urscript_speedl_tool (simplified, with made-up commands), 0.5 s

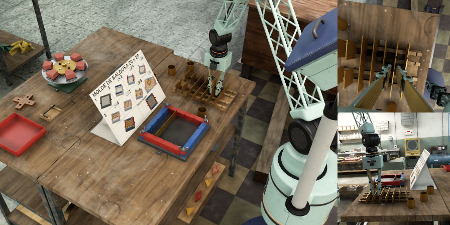R 246 1353 1642, 0 100 0, 85 0 -52, 20. Base. Camera 1403, 0 68 73, 100 0 0

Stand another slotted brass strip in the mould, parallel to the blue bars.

speedl(in_tool([0.000, 0.000, 0.001, 0.00, 0.00, 0.00]), a=5)
rq_move(255)
set_base([0.000, 0.000, 0.000])
